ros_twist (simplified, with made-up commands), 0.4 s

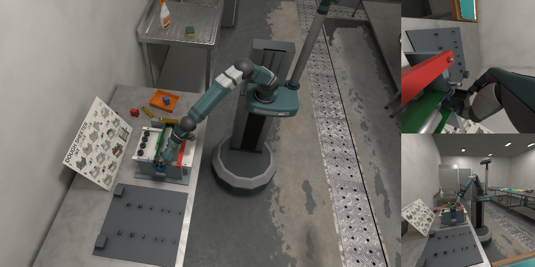R 601 -515 194, 0 -67 -74, 100 0 0, 11, tips 15 28 125, 16 64 126, 7 45 63. Base. Camera 1230 -245 1305, -59 -7 -80, -14 99 2

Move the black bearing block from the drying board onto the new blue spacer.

twist: {linear: {x: 0.001, y: 0.000, z: -0.018}, angular: {x: 0.00, y: 0.00, z: 0.00}}
gripper: {position: 0.000}
thumb: {thumb_x: 0.000, thumb_y: 0.000, thumb_z: 0.000}
index: {index_x: 0.000, index_y: 0.000, index_z: 0.000}
middle: {middle_x: 0.000, middle_y: 0.000, middle_z: 0.000}
cmd_vel: {linear: {x: 0.000, y: 0.000}, angular: {z: 0.000}}
